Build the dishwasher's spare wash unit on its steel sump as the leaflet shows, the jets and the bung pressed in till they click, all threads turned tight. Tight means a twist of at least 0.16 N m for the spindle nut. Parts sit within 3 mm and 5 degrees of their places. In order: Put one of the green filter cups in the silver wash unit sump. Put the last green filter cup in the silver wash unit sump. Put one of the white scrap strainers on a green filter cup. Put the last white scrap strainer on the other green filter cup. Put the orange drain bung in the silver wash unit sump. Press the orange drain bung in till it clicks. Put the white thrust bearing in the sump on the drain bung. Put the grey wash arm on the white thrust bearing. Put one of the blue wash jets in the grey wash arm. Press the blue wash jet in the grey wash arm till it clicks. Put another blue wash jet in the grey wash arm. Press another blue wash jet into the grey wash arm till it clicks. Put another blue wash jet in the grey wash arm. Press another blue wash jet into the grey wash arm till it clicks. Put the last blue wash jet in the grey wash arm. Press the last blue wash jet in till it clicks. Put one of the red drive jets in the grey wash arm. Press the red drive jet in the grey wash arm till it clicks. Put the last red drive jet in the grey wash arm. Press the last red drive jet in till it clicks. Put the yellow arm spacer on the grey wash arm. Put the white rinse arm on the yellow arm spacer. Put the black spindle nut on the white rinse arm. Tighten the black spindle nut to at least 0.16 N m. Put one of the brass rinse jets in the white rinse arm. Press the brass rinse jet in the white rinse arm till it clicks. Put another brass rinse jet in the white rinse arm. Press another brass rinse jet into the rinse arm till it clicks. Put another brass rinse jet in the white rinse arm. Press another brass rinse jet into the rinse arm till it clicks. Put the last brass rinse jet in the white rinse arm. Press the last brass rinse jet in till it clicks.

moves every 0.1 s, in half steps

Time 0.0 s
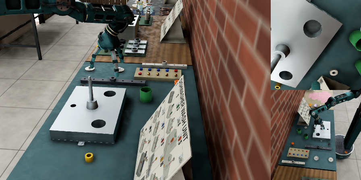C530 R470634534500600500599500489148t500416653i573542653m427542653e432556504

R500502500
B500500502
B499500508
B498500518
B498500528
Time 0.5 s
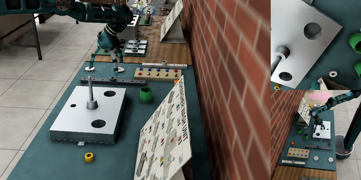C530 R469634537500600500600500491148t500416653i573542653m427542653e430557506

R497502503 B497500536
B496500544
B495500552
R499500502 B495500559
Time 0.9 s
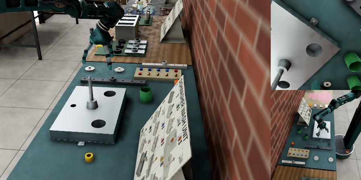C530 R457634553500600500600500503148t500416653i573542653m427542653e423556518

B494500565
B494500570
B493500575
B493499579
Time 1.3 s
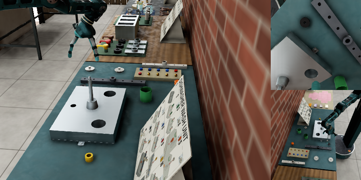C530 R435634576500600500597500523148t500416653i573542653m427542653e409557534

B492499583
R497502500 B493499585
B492499585
B492499585
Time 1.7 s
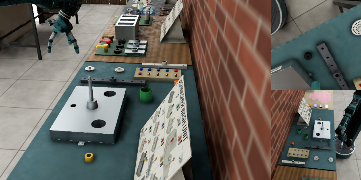C530 R403634597500600500589500546148t500416653i573542653m427542653e388556550

B492499585
B493499584
B493499581
B493499577
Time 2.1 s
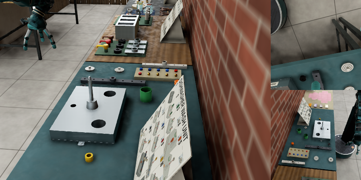C530 R366634610500600500575500566148t500416653i573542653m427542653e363556561

B493499573
R502500499 B494499568
B495499561
B495500554
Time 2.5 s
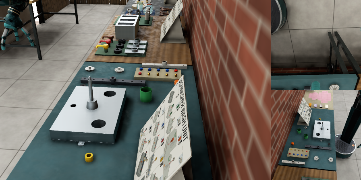C530 R335634613500600500561500580148t500416653i573542653m427542653e342556564

B496500547
R502502500 B497500539
B498500531
R504502500 B498500522
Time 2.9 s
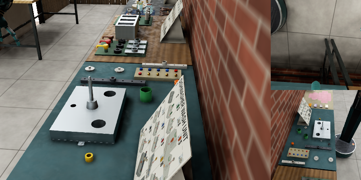C530 R316634612500600500551500586148t500416653i573542653m427542653e329556564

B499500513
R504502500
B507500499
B517500495
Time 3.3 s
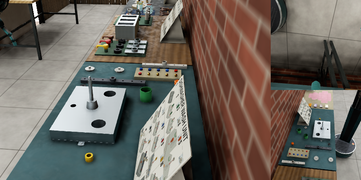C530 R314634612500600500549500587148t500416653i573542653m427542653e327556565

B528500492
B538499490
B547499488
B555499487
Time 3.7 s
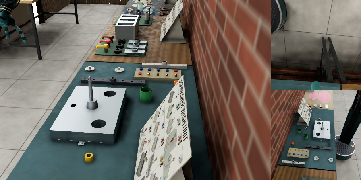C530 R326634625500600500552500586148t500416653i573542653m427542653e338556578

B561499486
B566499483
B569499482
B570499481
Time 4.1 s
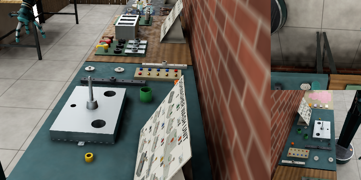C530 R347634648500600500555500583148t500416653i573542653m427542653e357556600

B570499480
B569499481
B565499482
B559499484
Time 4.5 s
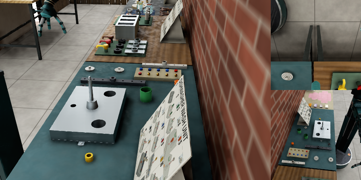C530 R373634671500600500560500580148t500416653i573542653m427542653e379556623

B552499486
B544499488
B535499491
B525499494
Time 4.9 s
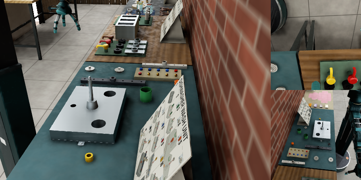C530 R390634686500600500563500578148t500416653i573542653m427542653e395556637

B514500498
hold
hold
hold
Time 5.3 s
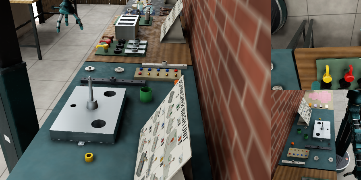C530 R392634689500600500563500578148t500416653i573542653m427542653e397556640

hold
hold
hold
hold
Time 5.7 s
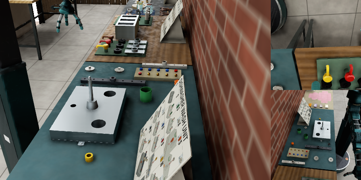C530 R393634689500600500563500577148t500416653i573542653m427542653e397556640

hold
hold
R502502500
R514506502
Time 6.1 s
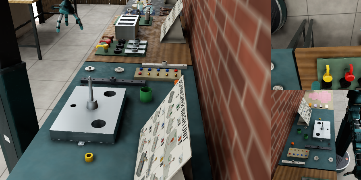C530 R393634688500600500563500577148t500416653i573542653m427542653e397556640

R537512502504498497500
R565520499506496497500
R591524497508494497500
R618534488509492494500
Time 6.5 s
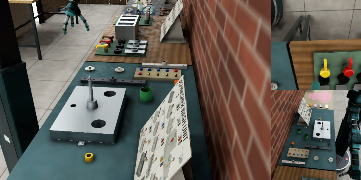C530 R405637688502600503561496579148t500416653i573542653m427542653e404560638

R643536480509490492500
R665540466509488490500
R681546445506486489500e586548459
R692546421502484489500e590548446
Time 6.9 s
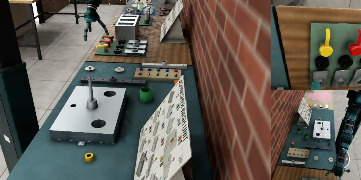C530 R438645681507599510554488583148t500416653i573542653m427542653e420567632

R695548392498484490500e591556436
R694548364494484491500e591558424
R684544341493482493500e585560415
R671534334495482497500e577558404
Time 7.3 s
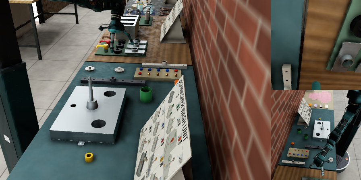C530 R478655654511599508543488590148t500416653i573542653m427542653e439579616

R655518338502480498500e568556397
R637506339506480497500e554554396
R619500326506480497500
R597496315502482498500
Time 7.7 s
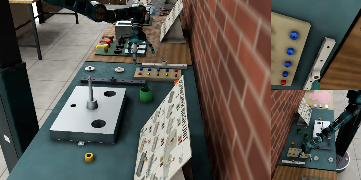C530 R507656619510599513529485594148t500416653i573542653m427542653e451590594

R571492308496482499500
R549490307492484499500
R527490311490486502500
R509490324490488504500
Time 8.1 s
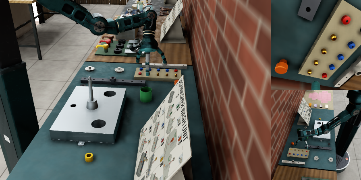C530 R518655584508599511519488597148t500416653i573542653m427542653e454599573

R494490341489492506500
R484490359489494506500
R478490382489494506500
R476492405491496506500
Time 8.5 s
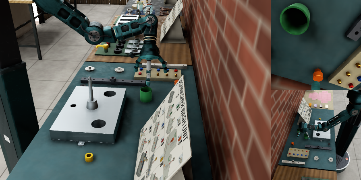C530 R515652548502600503513496599148t500416653i573542653m427542653e451605559

R480494430493498505500
R486496454
R492498479
hold
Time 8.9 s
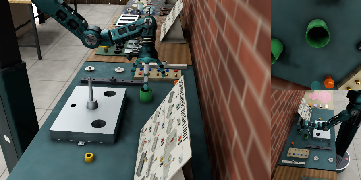C530 R512650537500600501512499599148t500416653i573542653m427542653e450606555

hold
hold
hold
hold
R500504502
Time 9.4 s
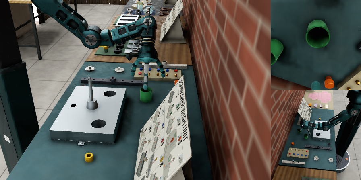C530 R512651538500600500512500599148t500416653i573542653m427542653e449607555

hold
hold
hold
Rt500505500i495497500m505497500
Rt500511500i491495500m509495500
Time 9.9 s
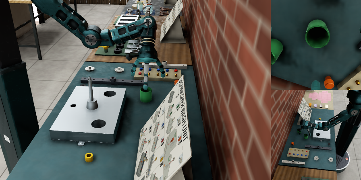C530 R512651538500600500512500599145t500419653i570540653m430540653e449607555

Rt500511500i490494500m510494500
Rt500509500i491495500m509495500
Rt500506500i491495500m509495500
Rt500505500i491495500m509495500
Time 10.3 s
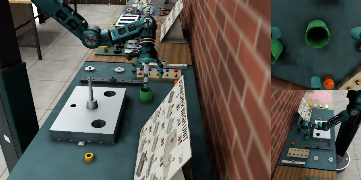C530 R512651538500600500512500599118t500431653i558533653m442533653e449607555

Rt500505500i491495500m509495500
Rt500507500i491495500m509495500
Rt500508500i490494500m510494500
Rt500508500i490494500m510494500
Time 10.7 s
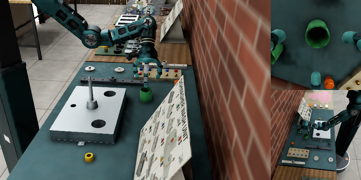C530 R512651538500600500512500599095t500440653i546527653m454527653e449607555

Rt500508500i490494500m510494500
Rt500508500i496498500m504498500
Rt500508500i496498500m504498500
Rt500509500
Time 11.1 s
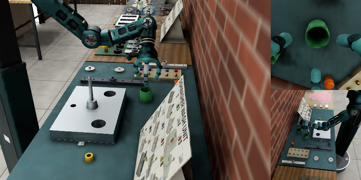C530 R512651538500600500512500599078t500450653i540523653m460523653e449607555

Rt500503500i493496499m507496499
Rt500516496i478487493m522487493
Rt500502500i499499500m501499500
Rt500500501i507504501m493504501
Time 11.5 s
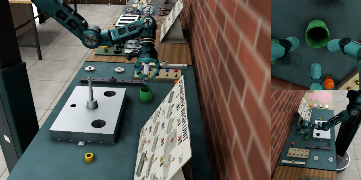C530 R512651538500600500512500599056t500459652i529517651m471517651e449607555

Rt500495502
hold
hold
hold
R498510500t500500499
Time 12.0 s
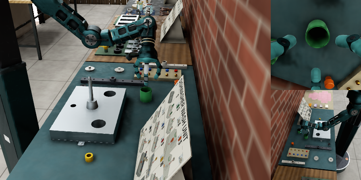C530 R512651538500600500512500599072t500456653i538522652m462522652e449607555

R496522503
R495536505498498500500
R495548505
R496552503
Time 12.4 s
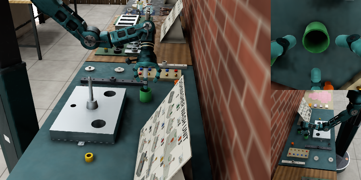C530 R511657539500600499511501599072t500456652i538522652m462522652e448608556

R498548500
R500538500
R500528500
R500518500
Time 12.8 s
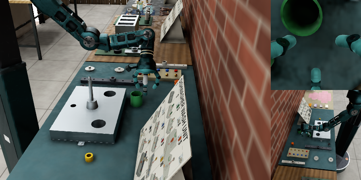C530 R511665539500600500511500599072t500456652i538522652m462522652e447609556

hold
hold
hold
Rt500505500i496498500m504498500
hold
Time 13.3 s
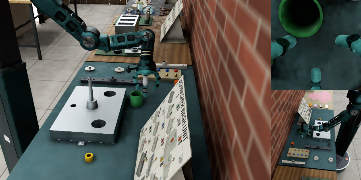C530 R511666539500600500511500599071t500457652i538522652m462522652e447609556

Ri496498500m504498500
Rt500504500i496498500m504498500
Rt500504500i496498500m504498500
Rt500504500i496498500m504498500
